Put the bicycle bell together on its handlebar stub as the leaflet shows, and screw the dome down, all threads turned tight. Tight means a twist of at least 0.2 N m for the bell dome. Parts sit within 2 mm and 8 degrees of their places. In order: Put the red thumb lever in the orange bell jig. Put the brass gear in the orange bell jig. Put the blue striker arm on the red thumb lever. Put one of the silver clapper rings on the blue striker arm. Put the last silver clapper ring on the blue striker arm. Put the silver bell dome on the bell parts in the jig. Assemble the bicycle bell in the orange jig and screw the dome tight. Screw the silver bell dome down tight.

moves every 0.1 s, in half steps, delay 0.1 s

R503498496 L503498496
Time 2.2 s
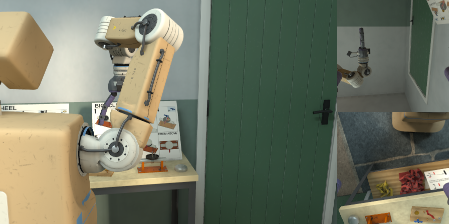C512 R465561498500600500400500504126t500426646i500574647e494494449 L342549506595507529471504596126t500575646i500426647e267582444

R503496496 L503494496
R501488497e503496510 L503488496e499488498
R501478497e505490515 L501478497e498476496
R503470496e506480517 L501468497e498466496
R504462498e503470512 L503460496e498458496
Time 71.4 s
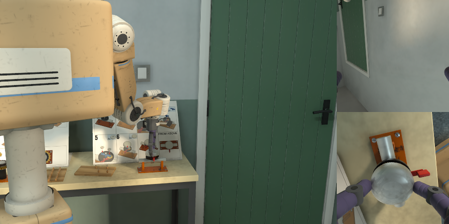C512 R483615588500600500492500400050t500465646i500533646e463558532 L303483491560507580420504559126t500575646i500426647e280514393

hold
R499498498500500500500
R499498498
hold
R499498498500504500500t500511498i500484497
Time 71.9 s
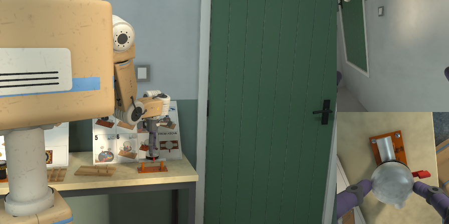C512 R483615588500600500492500400050t500466646i500533646e464558532 L303483491560507580420504559126t500575646i500426647e280514393

R499500498500522500500t500509498i500486497
R499500498500546500500t500508499i500488498
R499500498500576500500i500489498
R500500500500600500500t500507499i500490498
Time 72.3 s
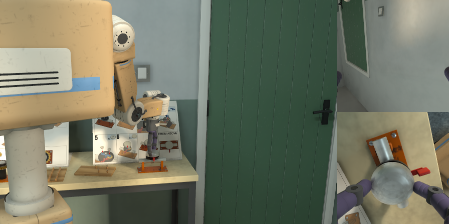C512 R483615588500600500471500404051t500465646i500533646e464559530 L303483491560507580420504559126t500575646i500426647e280514393

R500498500500610500500
R500496500500612500500i500491499
R500494500500616500500t500507499
R500494500500614500500
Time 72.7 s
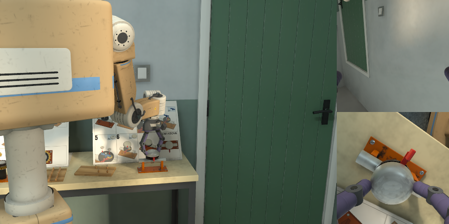C512 R482615588500600499412500452051t500465646i500533646e463560527 L303483491560507580420504559126t500575646i500426647e279514393

R502494499502614499500
R502494499502612499500
R502494499500610500500i500492498
R501496497500612500500
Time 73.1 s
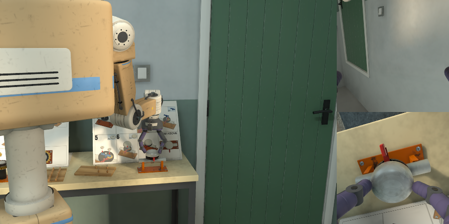C512 R482614588500600500405500531049t500466646i500532647e464561524 L303483491560507580420504559126t500575646i500426647e280514393

R502498499500610500500
R502500499500610500500t500507499i500493499
R502502499500612500500
R502500499500612500500
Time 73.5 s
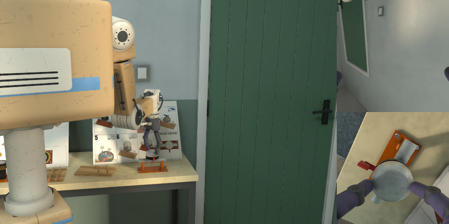C512 R482614588500600500455500589045t500468646i500529646e465561523 L303483491560507580420504559126t500575646i500426647e280514393

R501500497500612500500t500506499
R501502497500614500500
R502502499501610502500
R504502498501612502500
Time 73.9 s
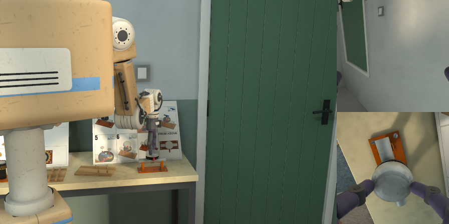C512 R482614588500600500533500594044t500469646i500529646e467561523 L303483491560507580420504559126t500575646i500426647e280514393

R503502496500612500500
R501502497498614501500
R501502497498612501500
R503502496498610501500
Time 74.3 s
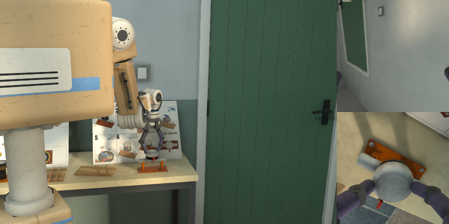C512 R482614588500600500591500541043t500470645i500530646e469561524 L303483491560507580420504559126t500575646i500426647e280514393

R503502496500610500500
R501502497500612500500
R500502496498610501500
R500502496498612501500
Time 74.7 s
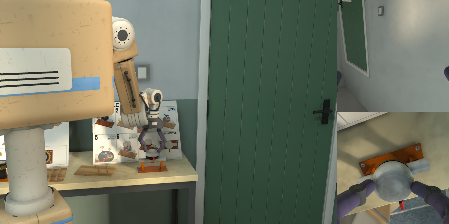C512 R483614588500600501593500464043t500470645i500530646e471559526 L303483491560507580420504559126t500575646i500426647e280514393

R501502497498612501500
R499502498498610501500
R499502498498614501500e501496511
R499502498498612501500
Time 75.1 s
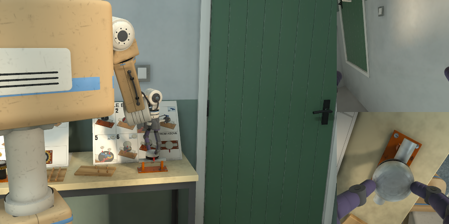C512 R483614588500600500539500408043t500470645i500530646e473558529 L303483491560507580420504559126t500575646i500426647e279514393

R501502497498612501500e496500502
R501502497500610500500
R499502498500588500500e496500502
R501502497501566502500
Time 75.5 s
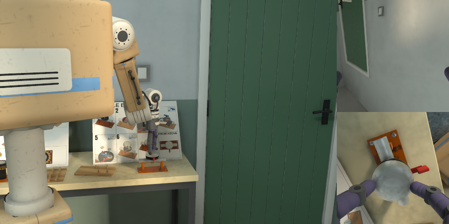C512 R483614588501600500463501407043t500470645i500529646e473558530 L303483491560507580420504559126t500575646i500426647e279514393

R501502497499536503500
hold
hold
R501500497t500503500i500495500
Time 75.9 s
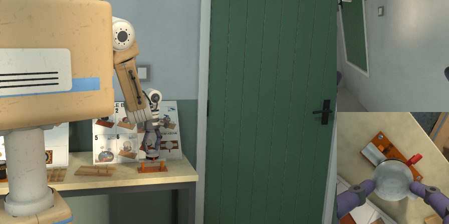C512 R482614588500600500443500418043t500469645i500529646e473557530 L303483491560507580420504559126t500575646i500426647e279514393

R501498497t500501500i500498500
R502498499500488500500t500499500i500501500
R502500499500470500500t500497500i500504500
R502500499500436500500t500496500i500504500
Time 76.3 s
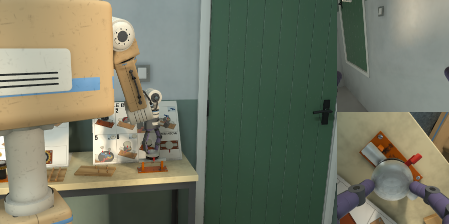C512 R482614588500600500447500415045t500468646i500530646e473558530 L303483491560507580420504559126t500575646i500426647e279514393

R501498497500404500500
R504498498500388500500i500502500
R504498498502384499500i500502500
R502498499502384499500
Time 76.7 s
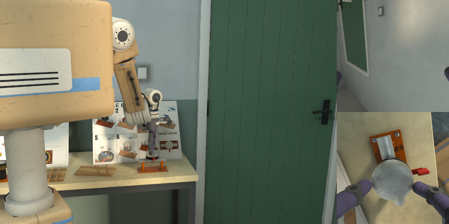C512 R482614588500600499513499401052t500465646i500533646e472559527 L303483491560507580420504559126t500575646i500426647e279514393

R501498497500386500500i500502500
R502498499500386500500t500499500
R502498499501386502500
R502498499503386501500
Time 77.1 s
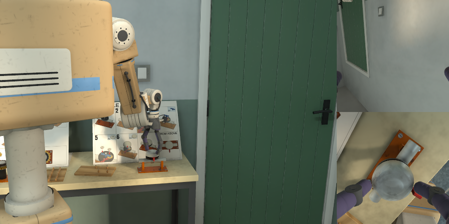C512 R482614588500600499581499442054t500464646i500535646e470561524 L303483491560507580420504559126t500575646i500426647e279514393

R502498499503384501500i500501501
R502498499500386500500
R502498499500384500500
R502498499500384500500
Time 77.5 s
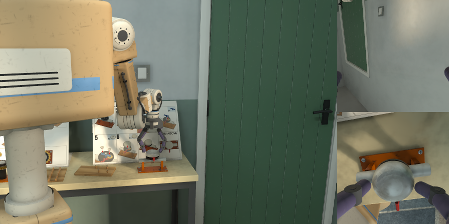C512 R483614588500600499598500521055t500464646i500536647e467562523 L303483491560507580420504559126t500575646i500426647e279514393

R502498499501386502500
R502498499501388502500
R502498499500386500500
R502498499500386500500
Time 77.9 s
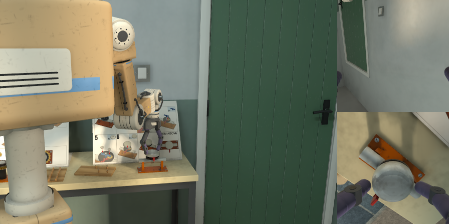C512 R482614588500600500551500586055t500464646i500536647e465562523 L303483491560507580420504559126t500575646i500426647e279514393

R502498499500386500500
R502498499500386500500
R501498497500384500500
R501498497500386500500
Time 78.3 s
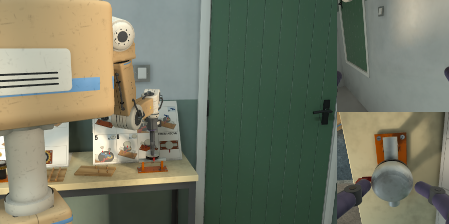C512 R482614588501600500472500596055t500464646i500536647e464561524 L303483491560507580420504559126t500575646i500426647e279514393

R499498498500384500500e492492521
R500498500498386501500
R502498499498386501500
R504498498500386500500
